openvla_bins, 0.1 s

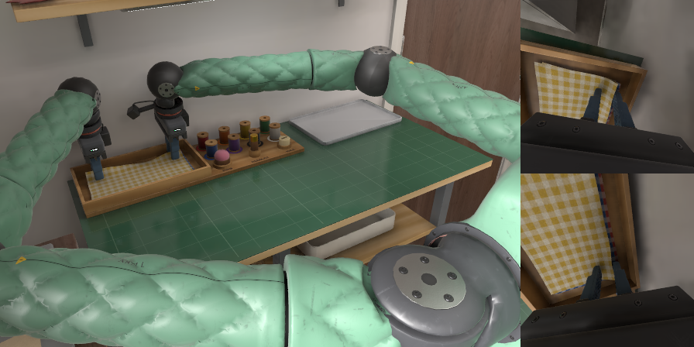R -230 -59 1146, -6 75 66, -47 -60 64, 22. L -401 -6 1071, -6 75 66, -48 -60 64, 22. Base. Camera 574, -4 -85 -52

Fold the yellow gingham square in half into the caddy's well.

127 127 129 128 128 128 51 127 127 129 128 128 128 51 128 128 128
